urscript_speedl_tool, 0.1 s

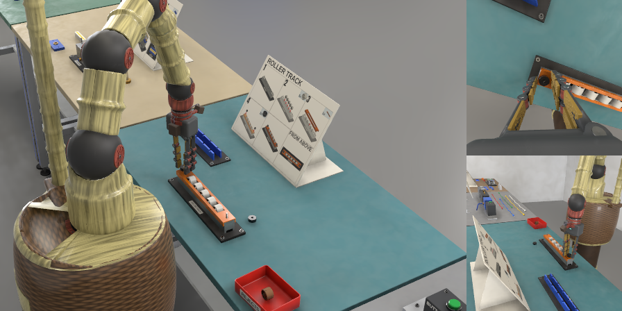R -155 1292 1938, 0 100 -1, 80 -1 -61, 33. Camera 1372, 0 55 84, 100 0 0

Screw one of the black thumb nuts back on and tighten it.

speedl(in_tool([0.000, 0.000, 0.000, 0.00, 0.00, 0.00]), a=5)
rq_move(226)
